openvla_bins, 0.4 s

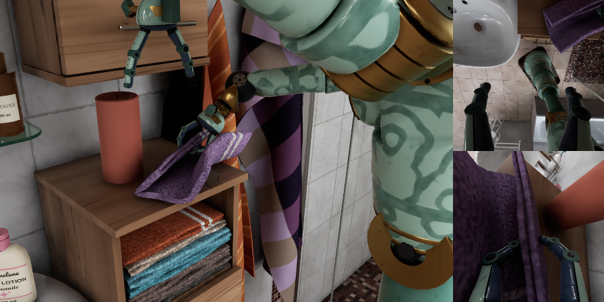R -78 -3 846, -63 76 -16, -78 -61 14, 11, tips 0 -6 95, 0 15 96. L -86 -99 549, -1 93 37, 70 -26 66, 83, tips 0 50 96, 0 -49 97. Camera 592, 1 -93 -37

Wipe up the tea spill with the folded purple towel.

153 133 116 128 128 128 0 128 130 124 128 130 131 128 128 127 128 128 128 255 128 128 128 128 128 128
